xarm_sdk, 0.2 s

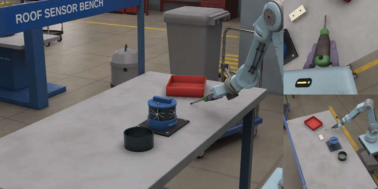R 478 -236 74, 74 -29 -61, -37 -93 0, 32. Camera -229 1456 681, 51 -80 -31, -85 -53 -1
arm.set_servo_cartesian([478.2, -236.0, 73.9, 179.8, -52.6, -21.5])
arm.set_gripper_position(374)

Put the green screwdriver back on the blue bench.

arm.set_servo_cartesian([469.0, -232.3, 48.1, 179.6, -51.4, -21.3])
arm.set_gripper_position(2)
